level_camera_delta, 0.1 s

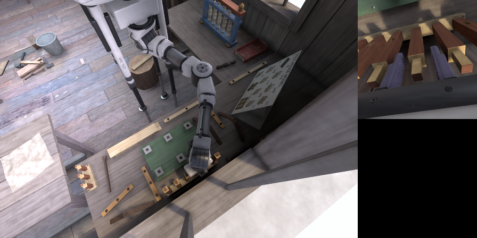R 37 782 120, 0 100 0, 85 0 53, 44. Base. Camera 956, -6 90 43, 100 6 0

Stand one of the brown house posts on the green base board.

R500501500
